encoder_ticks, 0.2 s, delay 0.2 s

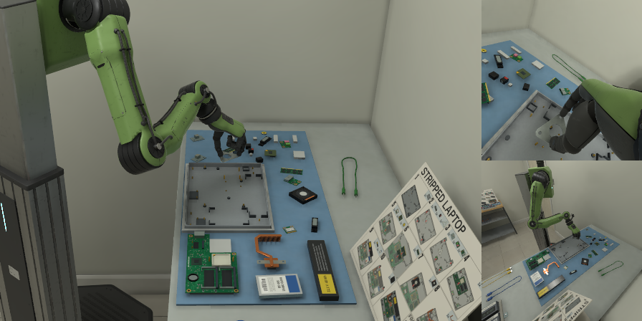R joints -20 33 127 -82 66, 370 -330 106, 6 5 -100, 70 -72 0, 24, tips 14 19 124, 15 73 125, 6 45 63, -10 42 56. Torso joints 802. Base. Camera -874 -1300 978, 70 52 -49, 61 -79 4
1826,2426,3488,1118,2796,24,14,19,124,15,73,125,6,45,63,-10,42,56,802,0,0,2048

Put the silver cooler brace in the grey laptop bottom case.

1827,2425,3489,1116,2795,9,15,28,123,16,65,124,6,45,63,-10,42,56,802,13,-1,1989
